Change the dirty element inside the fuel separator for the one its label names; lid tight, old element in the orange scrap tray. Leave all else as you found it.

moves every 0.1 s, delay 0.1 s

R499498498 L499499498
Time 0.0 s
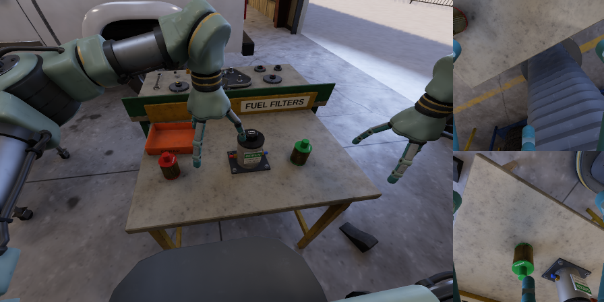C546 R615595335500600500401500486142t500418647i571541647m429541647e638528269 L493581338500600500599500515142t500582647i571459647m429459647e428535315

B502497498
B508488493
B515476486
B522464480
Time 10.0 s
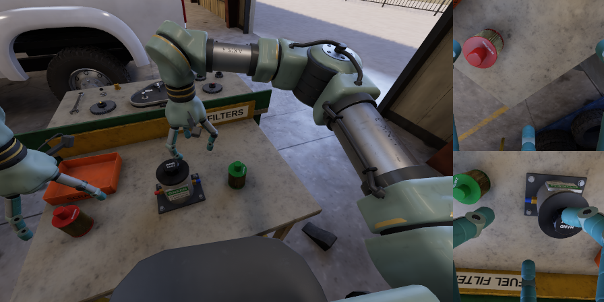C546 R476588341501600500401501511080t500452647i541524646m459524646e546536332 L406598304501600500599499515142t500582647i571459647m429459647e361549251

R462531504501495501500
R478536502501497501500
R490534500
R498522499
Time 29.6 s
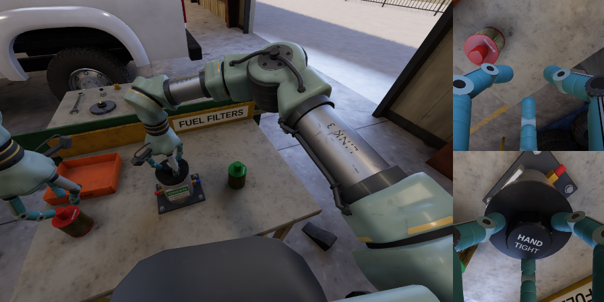C546 R459612342500600500443500582058t500463646i532519646m468519646e526535327 L406598303500600500599500515038t500527647i524486646m476486646e360549251

R501499498500527500500
R501499498500549500500
R501499499501564500500
R501499499501569500500e500509501
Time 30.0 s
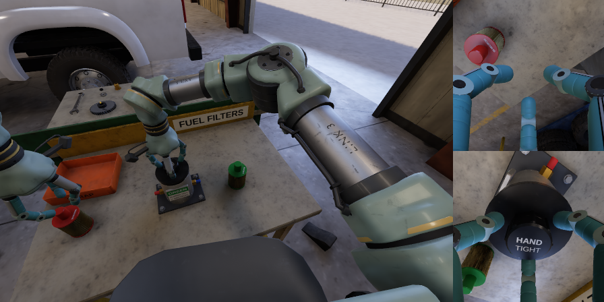C546 R458613342500600500475500597060t500462646i533519647m467519646e525536327 L406598303500600500599500515038t500527647i524486646m476486646e360549251

R502499499501570501500
R502499499500570501500
R502498499500570501500
R501498499500570500500
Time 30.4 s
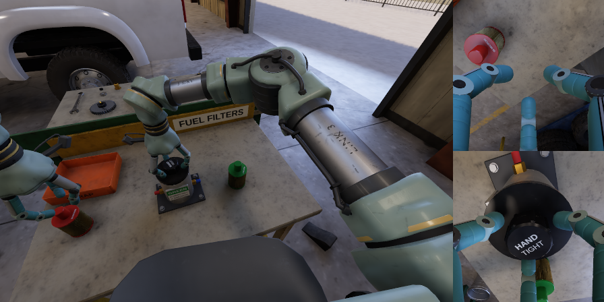C546 R459612342500600500553499585060t500462646i533519647m467519646e526537328 L406598303500600500599500515038t500527647i524486646m476486646e361549251

R501498499500570500500
R501499499500570500500
R502499499500570501500
R502499499501570501500
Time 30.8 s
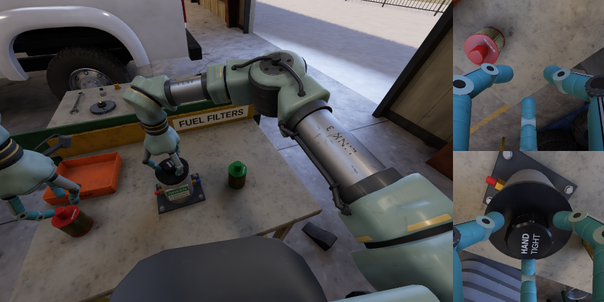C546 R458612342501600500598499519060t500462646i533519647m467519646e526539328 L406598303500600500599500515038t500527647i524486646m476486646e361549251

R502499499501570501500
R501499498500570500500
R501499499500570500500
R501498498500570500500
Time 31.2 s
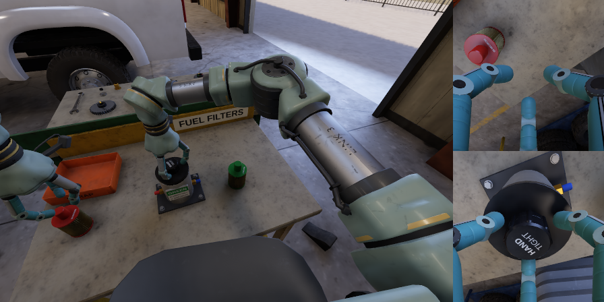C546 R459612342500600501581500441060t500462646i533519647m467519646e527540328 L405598303500600500599500515038t500527647i524486646m476486646e360549251

R501498499500570500500
R502498499500570501500
R502499499500570501500
R501499499500570501500e500514502
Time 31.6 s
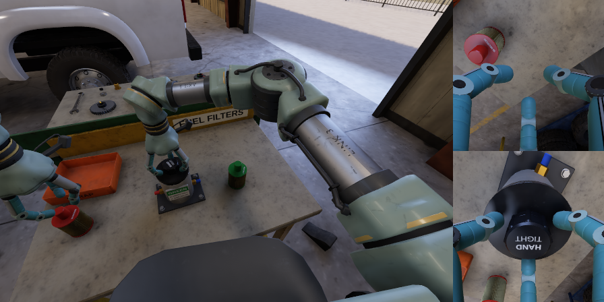C546 R459612342500600500511500401060t500462646i533519647m467519646e527542329 L406598303500600500599500515038t500527647i524486646m476486646e361549251

R501499498500570500500
R501499499500564500500t500506500i494497500m505497500
R502499499500544500500t500512500i489494500m510494500
R501499499500522500500t500512500i489494500m510494500
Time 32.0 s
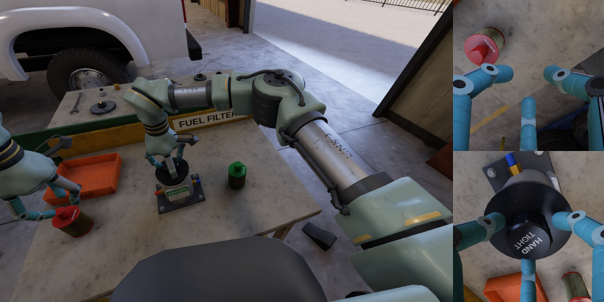C546 R458613342500600500438500422053t500466647i530517647m470517646e528546329 L405598303500600500599500515038t500527647i524486646m476486646e360549250

Rt500502500i498499499m502499500
R501499498500494500500t500511495i485491493m514492494
R501499498500473500500t500525487i469482480m529483482
R501498498500451500500t500534480i460477469m539478470
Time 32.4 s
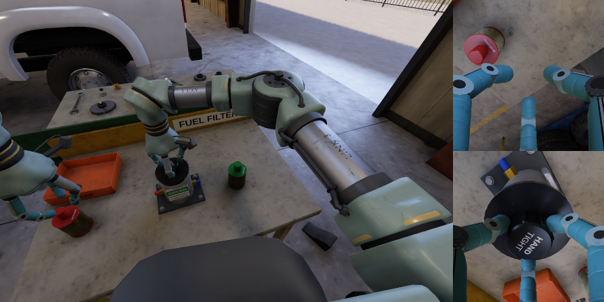C546 R458613342500600500432501427043t500470646i525515646m474514646e528547329 L405598303500600500599500515038t500527647i524486646m476486646e360549250

R501497498500436500500t500533482i461476470m539481472
R501496498500431500500t500531483i463474471m539483473
R501496497500430500500
R502496498500430500500m540484473
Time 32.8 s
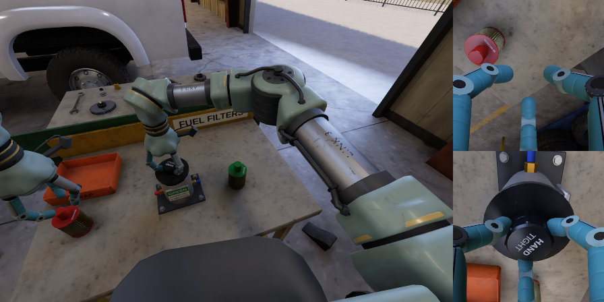C546 R458613342500600500496500400040t500473645i523517645m474511645e528544329 L406598303500600500599500515038t500527647i524486646m476486646e360549250

R502496498500430500500
R502496498500430500500i464473471m540485473
R502496498500430500500
R502496498500430500500m540486474
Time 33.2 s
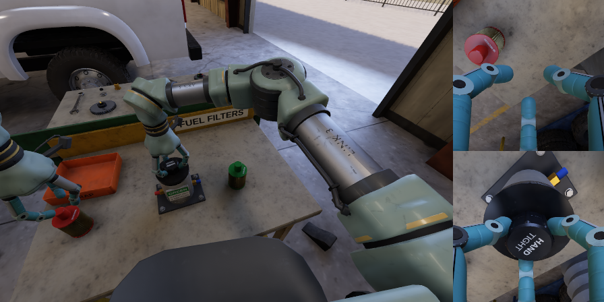C546 R458613342500600500571500429040t500472645i524516646m475511645e527541328 L406598303500600500599500515038t500527647i524486646m476486646e361549250

R502496499500430500500
R502496499500430500500
R502496499500430500500
R502496499500430500500
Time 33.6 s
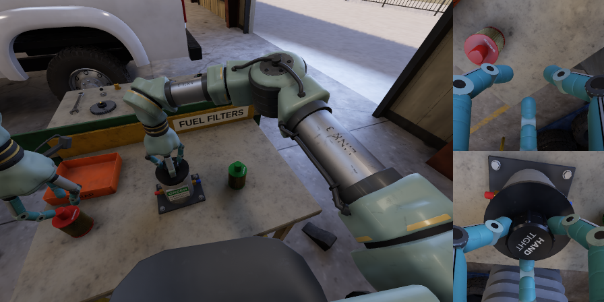C546 R458613342500600500600500503040t500473645i525516646m475512645e527539328 L406598303500600500599500515038t500527647i524486646m476486646e361549250

R502496500500430500500i463472472m540486474
R502496500500430500500
R502496500500430500500
R501495500500430500500i462472470m540487474
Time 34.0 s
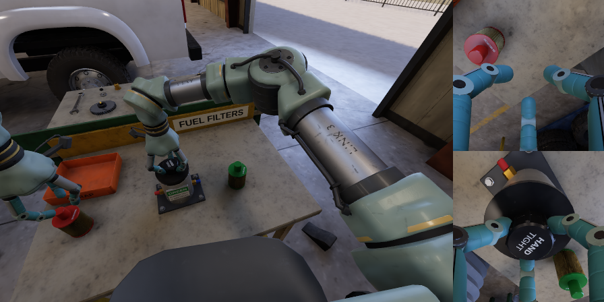C546 R459613342500600500566500575040t500473645i525515646m476512645e526537328 L406598303500600500599500515038t500527647i524486646m476486646e360549250

R501495500500429500500
R500494500500429500500
R500493499500429500500
R500493499500437500500
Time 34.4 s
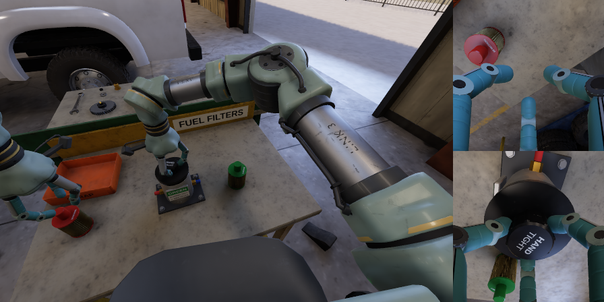C546 R459613342500600500489500599040t500473645i526515646m476513645e526536327 L405598303500600500599500515038t500527647i524486646m476486646e360549250

R499493499500457500500
hold
R500496498
Rt500529484i458475469m535484476
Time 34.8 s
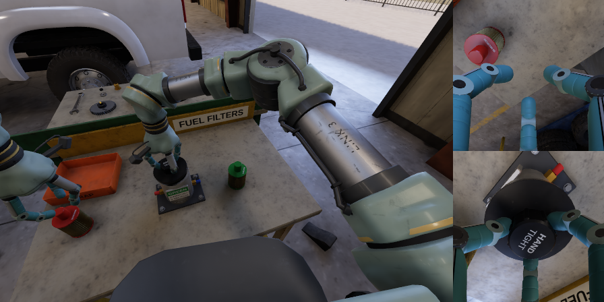C546 R458611342500600500444500583040t500473645i530513646m481515644e525534327 L405598303500600500599500515038t500527647i524486646m476486646e360549250

Ri456476469m533483477
hold
hold
R501490498i456477469m532482478
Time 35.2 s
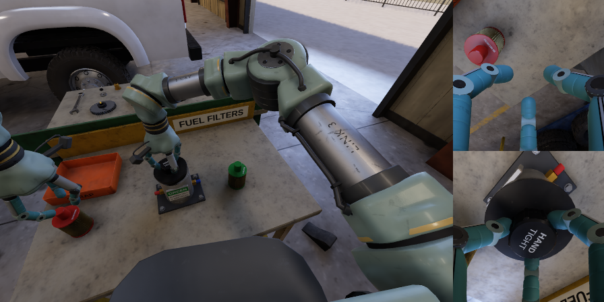C546 R458611342500600500445500583040t500473644i530513647m481516644e525534327 L405598303500600500599500515038t500527647i524486646m476486646e360549250

R501477498
R503464498 L508498504
R508456498501501500500t501529485i456478469m532482478 L518498511
R522462497500504500500e522480500 L531498521
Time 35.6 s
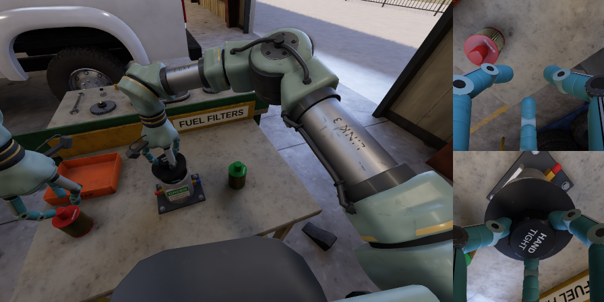C546 R459604342500600500445500583040t500474644i530513647m481515644e526531326 L407598304500600500599500515038t500527647i524486646m476486646e361549251

R541472496500507501500e540483506 L542499529
R557486496500510500500 L549499534
R566494494500512500500t501528485i455478468m532482478 L552498536
R568498493500512500500 L552498535
